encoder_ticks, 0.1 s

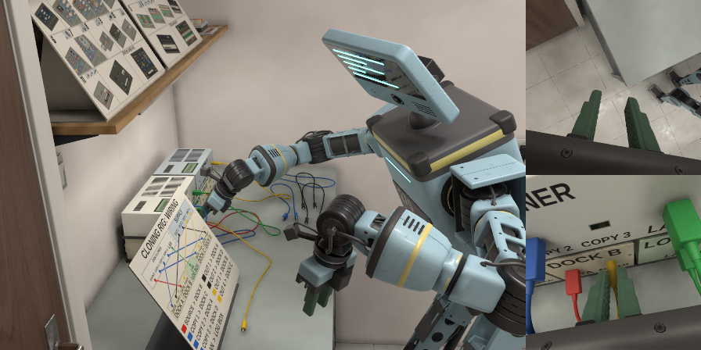R joints 78 56 -61 91 37 -62 57, 645 -420 54, 65 -20 -73, -29 -96 0, 10. L joints 104 76 -63 112 100 -92 -17, 448 373 224, 18 -23 -96, -80 -59 0, 29. Torso joints 441. Base. Camera 667 1359 900, -12 -92 -37, -99 15 -5
2934,2680,1352,3086,2463,1338,2691,10,3235,2913,1329,3319,3187,1004,1858,29,441,0,0,2048

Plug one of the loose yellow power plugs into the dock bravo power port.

2931,2681,1353,3086,2455,1343,2695,0,3235,2911,1329,3317,3187,1004,1858,29,441,0,0,2048
